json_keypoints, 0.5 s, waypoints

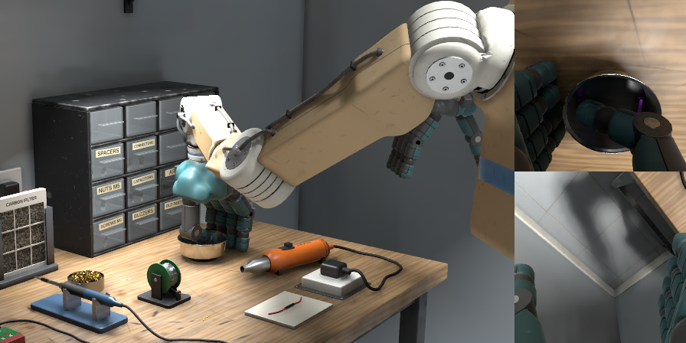R 644 2 170, 0 0 -100, 0 100 0, 156, tips 0 -96 181, 43 93 184, 14 93 184, -14 93 184, -43 93 184. L 584 506 23, 5 -4 -100, -68 74 -6, 21, tips 0 -13 164, 43 -60 184, 14 -60 184, -14 -60 184, -43 -60 184. Camera -1039 670 556, 96 -16 -23, -16 -99 2
{"right": {"points": [643.9, 2.7, 290.0, 643.5, -85.7, 170.2, 643.7, 90.7, 169.8], "thumb": [0.0, -95.8, 180.6], "index": [42.7, 92.9, 183.7], "middle": [14.2, 92.9, 183.7], "ring": [-14.2, 92.9, 183.7], "little": [-42.7, 92.9, 183.7]}, "left": {"points": [578.5, 511.0, 142.3, 570.2, 521.4, 21.2, 598.1, 491.0, 23.8], "thumb": [0.0, -13.1, 163.7], "index": [42.7, -60.2, 183.6], "middle": [14.2, -60.2, 183.6], "ring": [-14.2, -60.2, 183.6], "little": [-42.7, -60.2, 183.6]}}

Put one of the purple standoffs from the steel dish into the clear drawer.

{"right": {"points": [643.8, 3.0, 290.0, 643.5, -85.6, 170.3, 643.6, 90.8, 169.8]}, "left": {"points": [577.7, 511.6, 139.5, 570.9, 520.6, 17.9, 601.2, 487.5, 22.1], "thumb": [0.0, -10.1, 165.7], "index": [42.7, -61.0, 183.6], "middle": [14.2, -61.0, 183.6], "ring": [-14.2, -61.0, 183.6], "little": [-42.7, -61.0, 183.6]}}
